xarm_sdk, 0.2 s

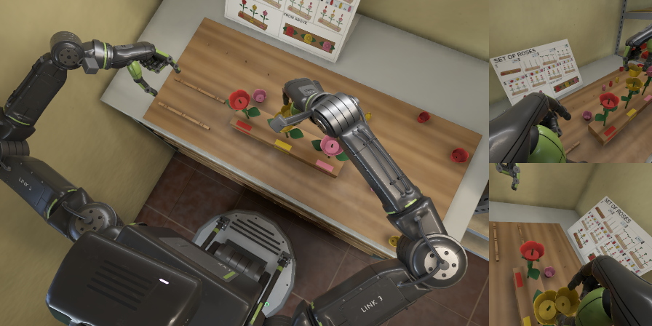R 493 2 245, -15 15 -98, 70 71 0, 23, tips 14 20 124, 15 72 125, 6 44 69, -10 41 62, -21 40 56. L 417 317 270, -10 -53 -84, -95 30 -7, 45, tips 15 -6 124, 15 -87 126, 7 -44 74, -10 -40 66, -21 -40 59. Base. Camera 232 -142 1017, 12 22 -97, 49 -86 -14
right.set_servo_cartesian([493.3, 1.9, 245.2, -179.9, -12.4, 135.2])
right.set_gripper_position(206)
right.move_thumb(14.4, 19.6, 124.3)
right.move_index(14.9, 72.3, 125.1)
right.move_middle(6.3, 43.5, 69.2)
right.move_ring(-9.7, 40.7, 61.6)
right.move_little(-21.0, 40.1, 55.6)
left.set_servo_cartesian([416.9, 317.0, 269.6, -175.5, -32.1, -109.7])
left.set_gripper_position(395)
left.move_thumb(14.8, -5.9, 124.3)
left.move_index(15.0, -87.2, 125.6)
left.move_middle(6.5, -43.8, 74.0)
left.move_ring(-9.6, -39.9, 65.7)
left.move_little(-21.3, -39.5, 59.4)
base.move(0.0, 0.0, 0.0)

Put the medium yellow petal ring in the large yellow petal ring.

right.set_servo_cartesian([488.9, 4.7, 242.1, -179.9, -12.4, 135.2])
right.set_gripper_position(76)
right.move_thumb(14.3, 23.7, 123.9)
right.move_index(15.2, 68.7, 124.5)
right.move_middle(6.2, 43.5, 69.8)
right.move_ring(-9.8, 40.8, 61.3)
right.move_little(-20.7, 39.6, 55.8)
left.set_servo_cartesian([417.1, 316.9, 269.4, -175.5, -32.1, -109.7])
left.set_gripper_position(396)
left.move_thumb(14.8, -6.0, 124.3)
left.move_middle(6.5, -43.9, 73.3)
left.move_ring(-9.6, -39.9, 65.6)
left.move_little(-21.1, -39.5, 59.5)
base.move(-0.1, 0.2, 0.0)
